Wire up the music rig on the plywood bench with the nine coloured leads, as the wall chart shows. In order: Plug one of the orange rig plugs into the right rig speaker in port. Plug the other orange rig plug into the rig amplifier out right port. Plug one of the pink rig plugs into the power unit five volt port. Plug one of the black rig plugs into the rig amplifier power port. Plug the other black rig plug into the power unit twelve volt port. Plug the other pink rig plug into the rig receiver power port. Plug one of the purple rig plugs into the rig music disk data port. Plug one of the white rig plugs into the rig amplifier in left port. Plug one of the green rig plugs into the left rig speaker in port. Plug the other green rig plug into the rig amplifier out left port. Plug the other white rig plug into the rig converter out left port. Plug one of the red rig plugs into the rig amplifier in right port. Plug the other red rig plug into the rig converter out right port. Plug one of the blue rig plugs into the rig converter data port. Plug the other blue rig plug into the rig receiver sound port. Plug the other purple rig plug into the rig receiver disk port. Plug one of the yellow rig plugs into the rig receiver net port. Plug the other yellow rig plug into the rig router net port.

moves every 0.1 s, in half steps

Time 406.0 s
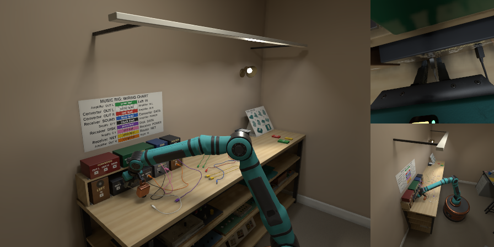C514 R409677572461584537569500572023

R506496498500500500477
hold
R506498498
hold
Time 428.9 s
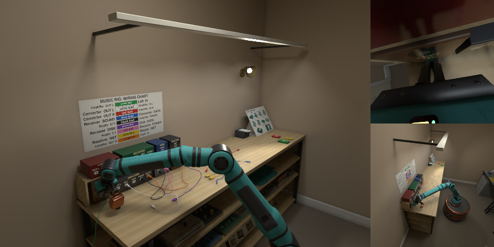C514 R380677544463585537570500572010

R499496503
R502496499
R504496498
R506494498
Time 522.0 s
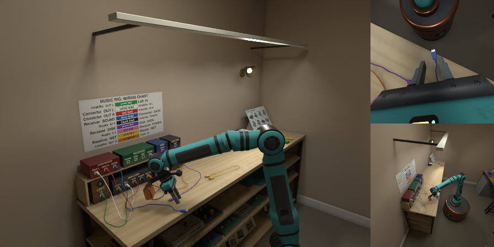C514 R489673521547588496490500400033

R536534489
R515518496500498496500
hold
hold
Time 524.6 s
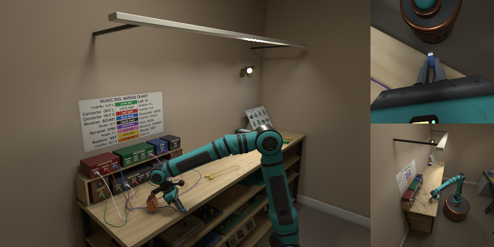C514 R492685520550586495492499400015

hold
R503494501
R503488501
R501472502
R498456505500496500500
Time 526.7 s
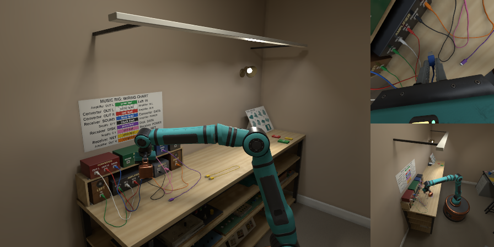C514 R439647557492595530597501524015

R402454566528408514500
R412464558518420512500
R433478546509442507500
R452490536504464505500
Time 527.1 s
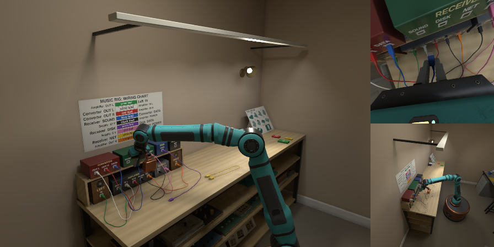C514 R424640567471590533575500566015

R473500523501482502500
R484500513
R494498507
R498498505
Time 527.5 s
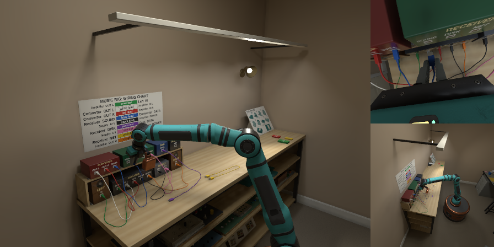C514 R420641570468590531569500572015

R500498504
hold
hold
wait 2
R501498502
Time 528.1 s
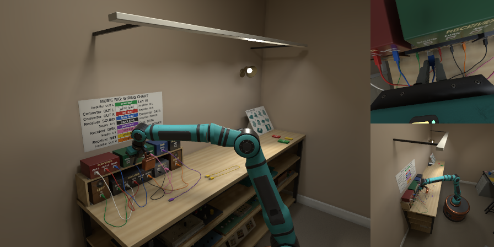C514 R419641571468590531569500572015

R500498504
R495498509501500502500
R492498512
R490496513
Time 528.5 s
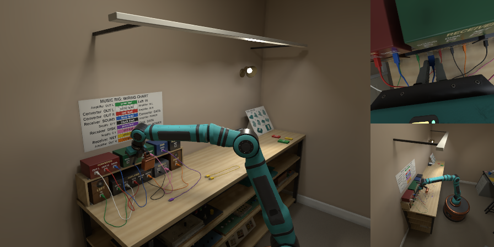C514 R418641572468590531569500572015

R488496514
R488496514
R488496514
R488496514
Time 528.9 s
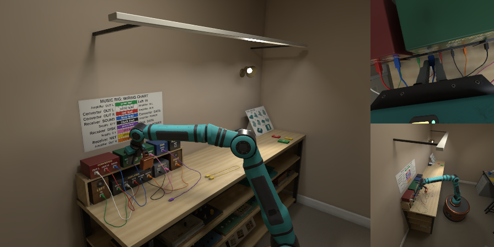C514 R416641574468589531569500572015

R488496514
R491496510
R493496509
hold
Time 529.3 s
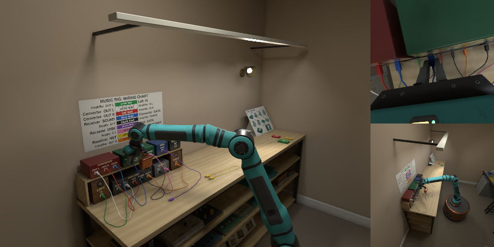C514 R414641575469590530569500572015

hold
hold
R496496506
R494496507
R490496511
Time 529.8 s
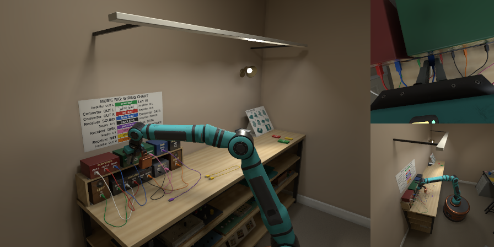C514 R414641576469590530569500572015

R485496515
R487496514
hold
R490498513
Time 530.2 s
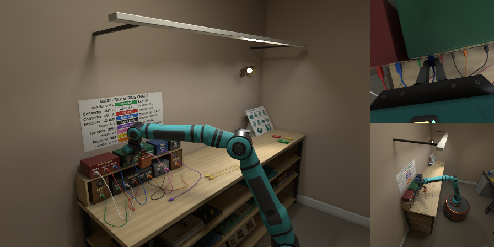C514 R413641576470591530569500572015

R493498509
R498498505
R499498503
R501498502
hold
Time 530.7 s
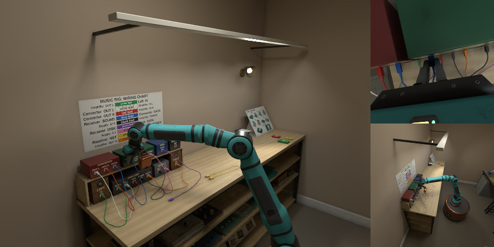C514 R413641576469590530569500572015

hold
R500498504501500502513
hold
hold
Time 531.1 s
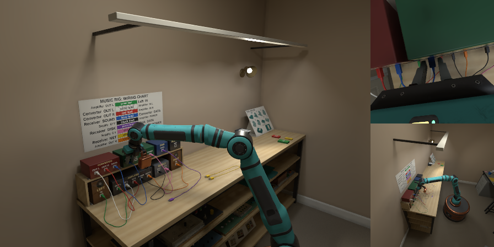C514 R413641577468590530569500572028

hold
hold
hold
hold
R506490498
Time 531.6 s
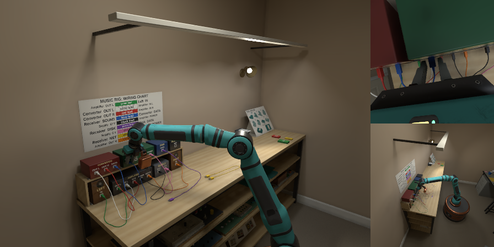C514 R413641577468590531569500572028

R508482494500500500504
R519460488500502500500
R531444480497508499500
R555444472493522494500
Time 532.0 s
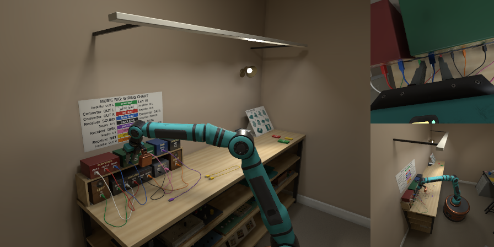C514 R415636575468590531570500571032

R580464463484542489500
R607504456475566482500
R629536451465586480500
R643564447457600481500
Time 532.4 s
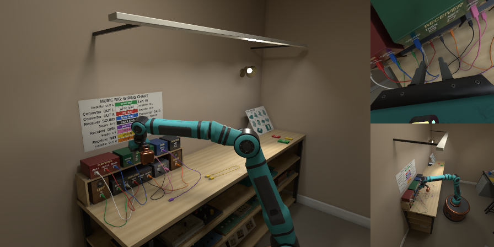C514 R430635568484595527589502546032

R648578443452606486500
R649588440449608492500
R645594438447610499500
R641602437449608507500
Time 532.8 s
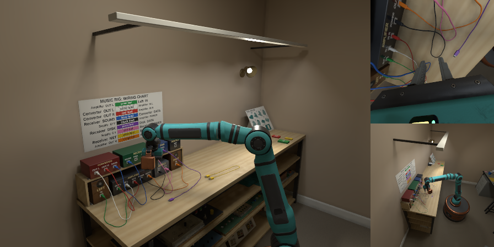C514 R450647559498600508600502494032

R633608440454604513500
R613610449461592517500
R590606461470574517500
R559590475480548513500
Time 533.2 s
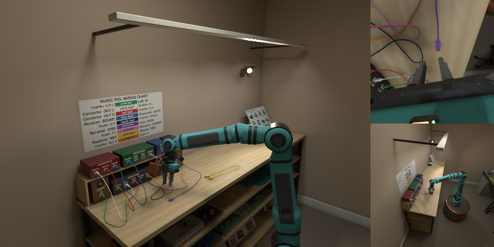C514 R472667549487598485577501437032

R533572486489526509500
R515546494495512504500
R506528498
R504512500
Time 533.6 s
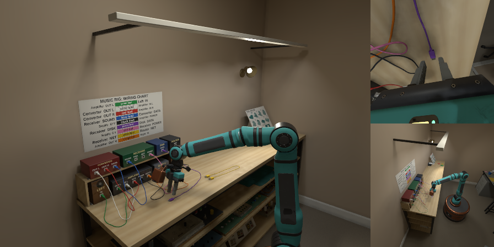C514 R476676547481596482569500428032

hold
hold
R502498499
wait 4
R502498499
hold
hold
R499502498
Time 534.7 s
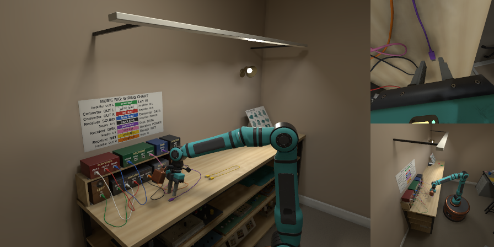C514 R476678547481596482569500428032

R499508498500498500500
R501520497
R501532497
R501534497
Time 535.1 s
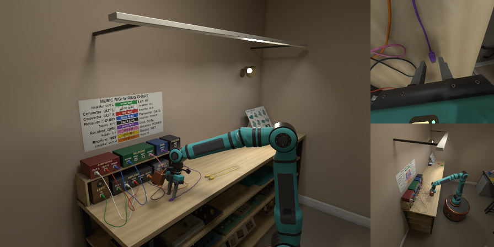C514 R476681547481597482570500428032

R502532499
R502522499
hold
R502504499
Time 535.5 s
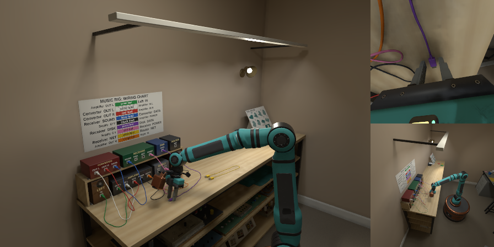C514 R476685547481597482570500428032

R502500499
R502498499500500500468
hold
hold
hold
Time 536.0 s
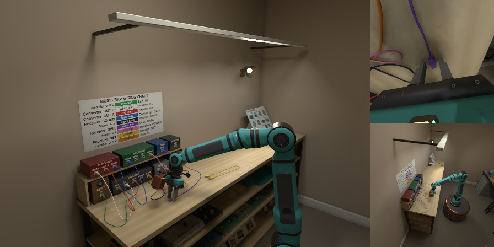C514 R476686547481597482570500428026

hold
hold
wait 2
R503494501
R503488501
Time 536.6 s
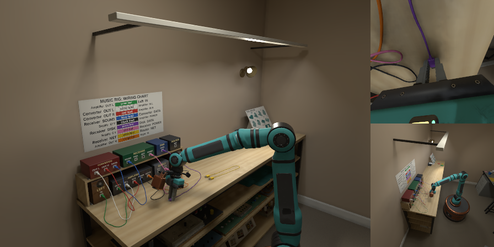C514 R476685547481597482570500428015

R501472502
R497456503500504500500
R481434512500518500500
R463418525500534500500
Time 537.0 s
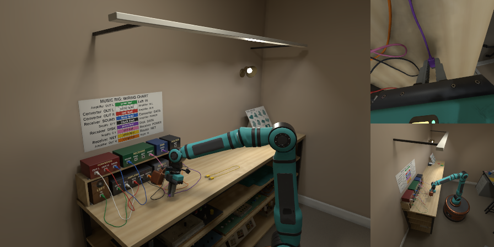C514 R474678548481597483566500425015

R438408542500558500500
R415406556501576502500
R400408567501590502500
R395412574502598504500
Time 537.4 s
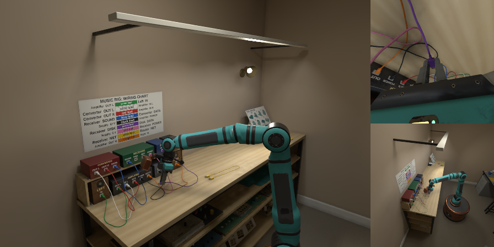C514 R460663557476597492528499404015

R393414576502600504500
R392414577502602504500
R392416577502602504500
R392420577503600501500
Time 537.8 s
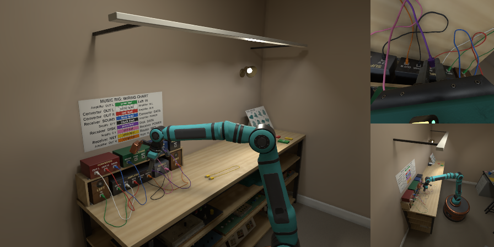C514 R443649570474596507471499404015

R399432574503590501500
R410446569503578501500
R432466555503556503500
R454482539503534501500
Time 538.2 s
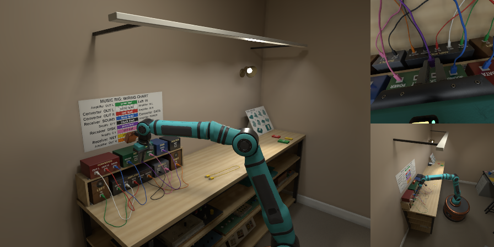C514 R429642580479596517436500423015

R474494524503516501500
R487498514
R493500509
R498500505
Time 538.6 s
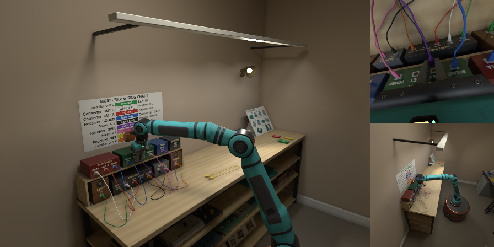C514 R425641583480596520431500428015

R500498504
hold
R501496502
hold
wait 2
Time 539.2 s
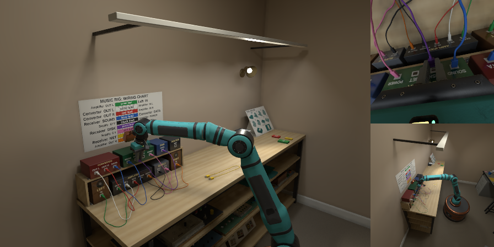C514 R425641584480596520431500428015

hold
hold
hold
R505496502
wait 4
R501498502
R500498504499502503500
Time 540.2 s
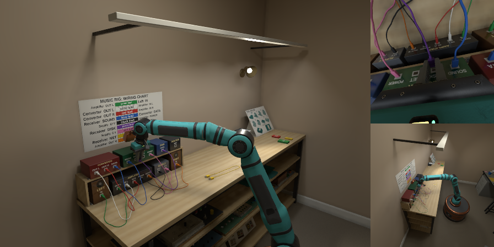C514 R425641584480596520431500428015

R497498508
R494498511
R490498513501500502500
R487498514
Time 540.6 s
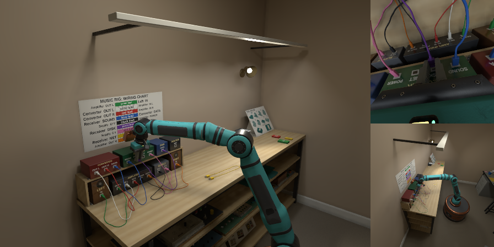C514 R424641586479596519430499428015

R487498514
R486498517
hold
R490498513
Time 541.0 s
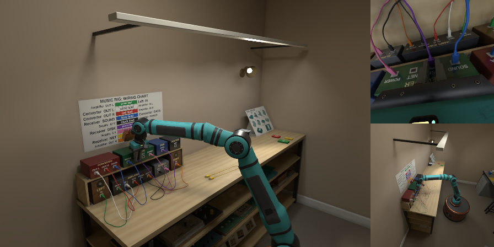C514 R422641587480596519431499428015

R498498505
R502498504
R503498501
R506498498
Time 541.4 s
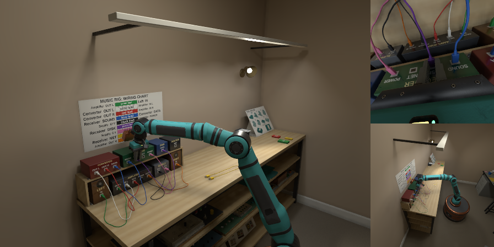C514 R422641587479596519431499428015

hold
hold
hold
R506498499500502500512
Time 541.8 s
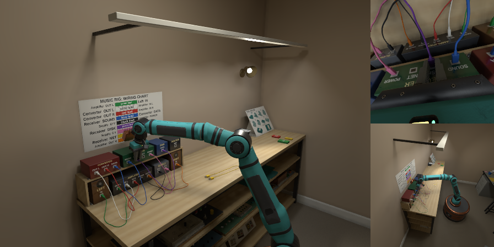C514 R422641587478596520431499428015

hold
hold
hold
hold
